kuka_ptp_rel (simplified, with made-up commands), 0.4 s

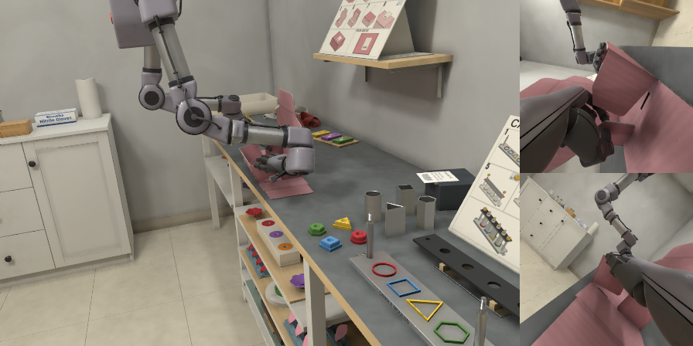R joints 4 12 73 75 -97 -113, 330 -163 813, -2 49 -87, -23 85 48, 30, tips 56 103 74, 30 143 97, 5 153 102, -20 144 97, -44 119 89. L joints -17 0 99 69 -53 -129, 392 105 843, 70 -21 -68, 0 96 -29, 0, tips 15 -37 108, 21 -49 109, 5 -45 63, -12 -43 56, -28 -41 51. Torso joints 598. Base. Camera 49 -1466 1318, 17 93 -33, 98 -21 -8

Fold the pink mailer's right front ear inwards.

R: PTP_REL {A1 2.93, A2 -0.72, A3 -4.72, A4 -0.87, A5 0.10, A6 -1.89}
R: GRIP(29.1)
R: SET_thumb({thumb_x -2.1, thumb_y 0.9, thumb_z -0.2})
R: SET_index({index_x -0.4, index_y -0.2, index_z 1.0})
L: GRIP(0.6)
